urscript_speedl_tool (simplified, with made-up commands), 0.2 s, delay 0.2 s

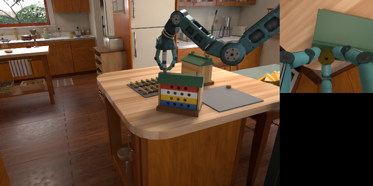R 118 251 961, 0 100 1, 73 0 -68, 24, tips 0 -20 152, 18 10 152, -17 10 152. Base. Camera 1377, -1 37 93, 100 3 0

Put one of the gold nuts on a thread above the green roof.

speedl(in_tool([-0.001, 0.001, 0.006, -0.01, -0.01, 1.38]), a=5)
rq_move(240)
set_thumb([0.000, 0.000, 0.000])
set_index([0.000, 0.000, 0.000])
set_middle([0.000, 0.000, 0.000])
set_base([0.000, 0.000, 0.00])
